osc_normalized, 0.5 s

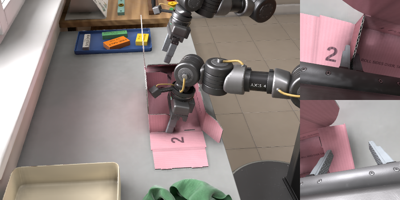R 457 -168 114, 37 5 -93, -6 -99 -8, 88. L 490 122 17, 26 -1 -97, -6 -100 0, 3. Base. Camera 632 1035 775, -8 -81 -58, -99 11 -3

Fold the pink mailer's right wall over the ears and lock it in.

[0.012, 0.297, -0.204, -0.054, 0.022, -0.003, 0.00, 0.000, 0.000, 0.000, 0.000, 0.000, 0.000, 0.94, 0.000, 0.000, 0.000]
